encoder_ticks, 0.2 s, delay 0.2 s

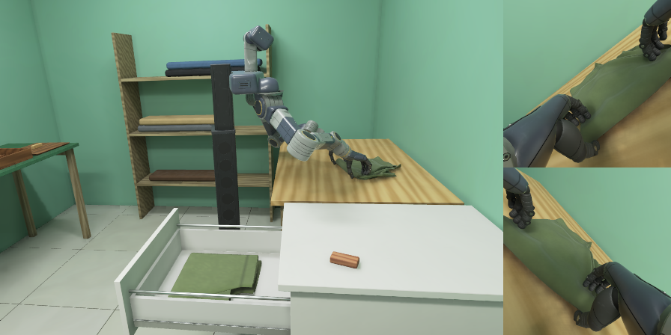R joints 70 67 -112 109 19 -43 58, 501 -204 222, 22 4 -98, 96 19 22, 45, tips 15 13 124, 21 74 126, 4 74 126, -13 76 122, -28 77 109. L joints 29 31 -81 103 -8 -74 53, 492 15 222, 23 -3 -97, -97 12 -23, 43, tips 15 -18 124, 21 -76 125, 4 -75 125, -13 -75 122, -27 -80 110. Torso joints 539. Base. Camera -136 -1649 747, 9 95 -30, 99 -10 -4
2839,2807,777,3292,2266,1557,2703,45,15,13,124,21,74,126,4,74,126,-13,76,122,-28,77,109,2380,2405,1122,3220,1962,1201,2655,43,15,-18,124,21,-76,125,4,-75,125,-13,-75,122,-27,-80,110,539,0,0,2048

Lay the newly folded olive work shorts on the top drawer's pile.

2831,2802,781,3278,2264,1561,2702,29,15,21,124,21,62,126,4,64,126,-13,67,122,-28,68,109,2369,2413,1133,3207,1968,1207,2656,30,15,-23,124,21,-68,125,4,-67,126,-13,-65,122,-27,-75,110,539,0,0,2048
